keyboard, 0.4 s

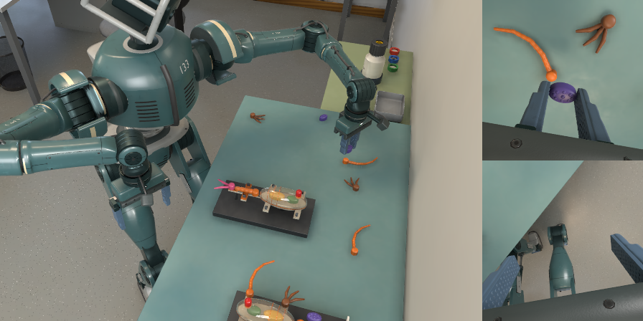R -226 847 673, -1 100 0, -79 -1 -61, 110. L 329 932 992, 0 100 -1, -78 0 -62, 31. Base. Camera 1014, 0 71 71, 100 -1 0

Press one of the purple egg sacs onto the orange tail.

L> a97 r17 s44 e18 x11
